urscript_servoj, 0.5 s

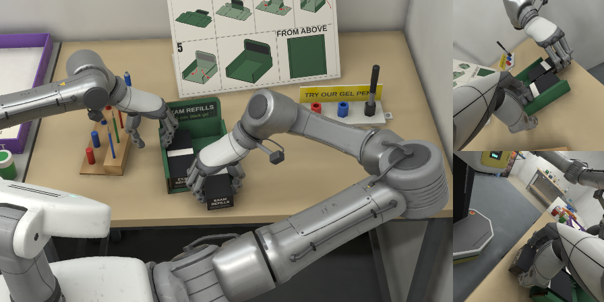R joints 43 102 -55 115 -43 57 99, 426 -335 30, 4 4 -100, 4 100 4, 52, tips 12 13 134, 25 81 135, 6 81 135, -11 81 131. L joints 96 20 -72 85 102 -54 -11, 582 -226 66, 1 -1 -100, 6 100 -1, 36, tips 14 -25 134, 25 -77 135, 6 -77 135, -12 -77 131. Torso joints 561. Base. Camera -530 -152 1107, 70 -15 -70, -24 -97 -3
servoj([0.7503, 1.7820, -0.9659, 2.0026, -0.7436, 0.9969, 1.7366]) # right
rq_move(127) # right
set_thumb([0.012, 0.013, 0.134]) # right
set_index([0.025, 0.081, 0.135]) # right
set_middle([0.006, 0.081, 0.135]) # right
set_ring([-0.011, 0.081, 0.131]) # right
servoj([1.6740, 0.3418, -1.2578, 1.4801, 1.7847, -0.9448, -0.1907]) # left
rq_move(167) # left
set_thumb([0.014, -0.025, 0.134]) # left
set_index([0.025, -0.077, 0.135]) # left
set_middle([0.006, -0.077, 0.135]) # left
set_ring([-0.012, -0.077, 0.131]) # left
set_torso([0.561])
set_base([0.000, 0.000, 0.0000])

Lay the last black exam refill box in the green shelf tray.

servoj([0.7545, 1.7703, -0.9664, 1.9884, -0.7470, 1.0056, 1.7387]) # right
rq_move(122) # right
set_thumb([0.012, 0.012, 0.134]) # right
set_index([0.025, 0.082, 0.135]) # right
set_middle([0.007, 0.082, 0.135]) # right
set_ring([-0.011, 0.082, 0.131]) # right
servoj([1.6706, 0.3306, -1.2648, 1.4653, 1.7898, -0.9553, -0.1976]) # left
rq_move(156) # left
set_index([0.025, -0.076, 0.135]) # left
set_middle([0.007, -0.086, 0.138]) # left
set_base([0.000, 0.000, -0.0002])
